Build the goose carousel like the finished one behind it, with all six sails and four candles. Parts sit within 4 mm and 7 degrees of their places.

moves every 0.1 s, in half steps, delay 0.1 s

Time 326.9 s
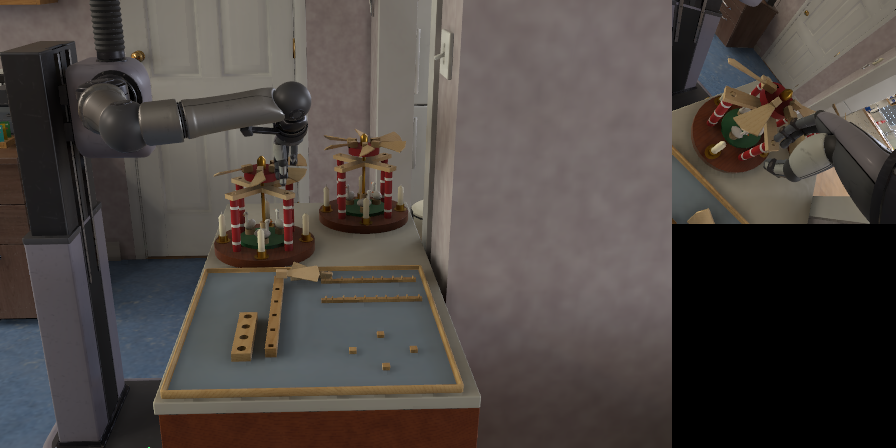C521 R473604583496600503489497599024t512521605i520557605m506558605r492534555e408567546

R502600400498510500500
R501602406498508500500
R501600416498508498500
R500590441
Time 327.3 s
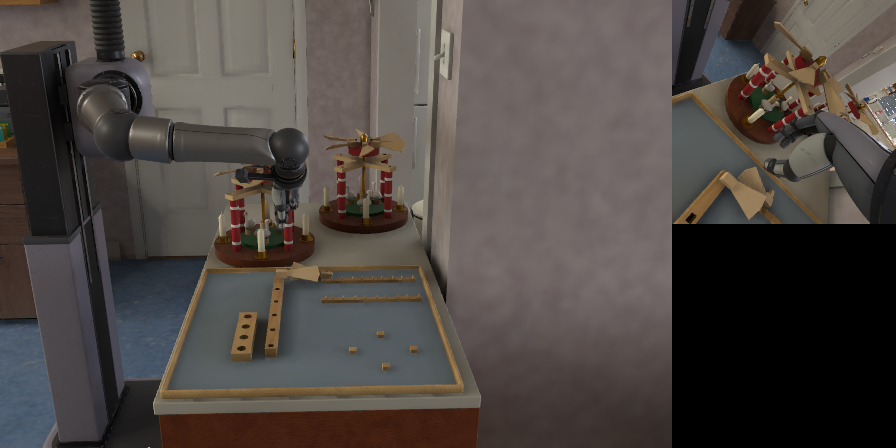C521 R473622565496600503495497600024t512521605i520557605m506558605r492534555e406571545

R498576468
R498548488
hold
hold
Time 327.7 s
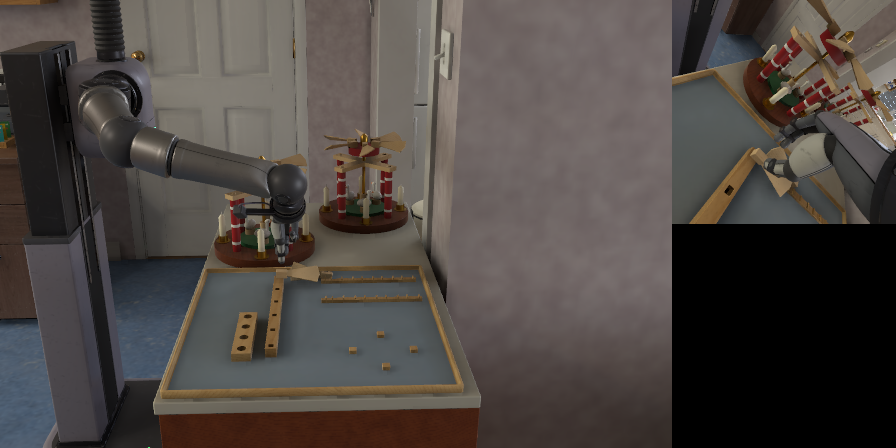C521 R473634559497600502496497600024t512521605i520557605m506558605r492534555e408574546

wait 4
R501498504
hold
R501498504
hold
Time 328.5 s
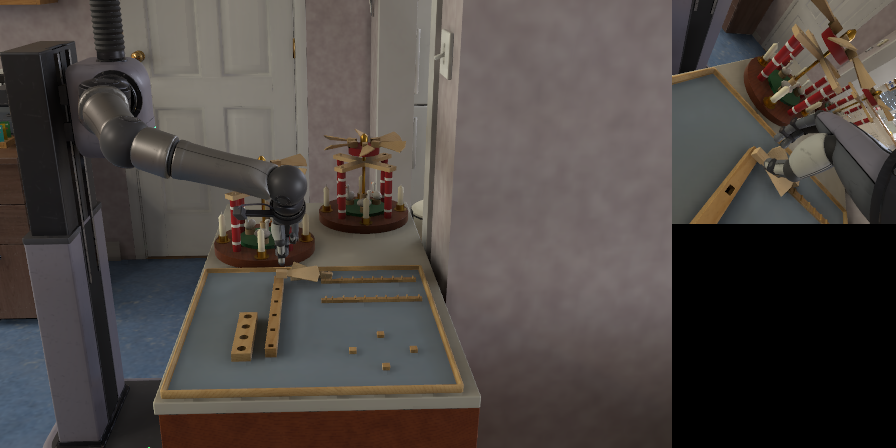C521 R473634559497600502497498600024t512521605i520557605m506558605r492534555e408574546

hold
R500514502502500502500
R502530502
R502544502502502502500
R500542502
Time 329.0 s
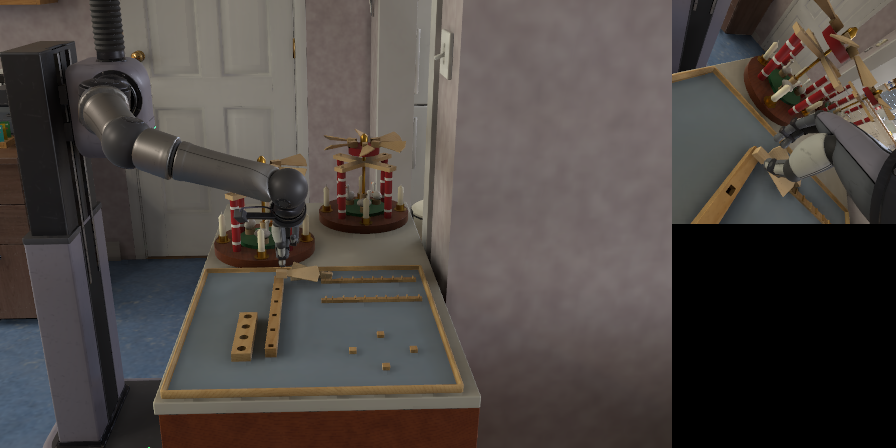C521 R473636559496600503497497600024t512521605i520557605m506558605r492534555e409575547

R498530500
hold
hold
Rt501506500i500495500m500496500
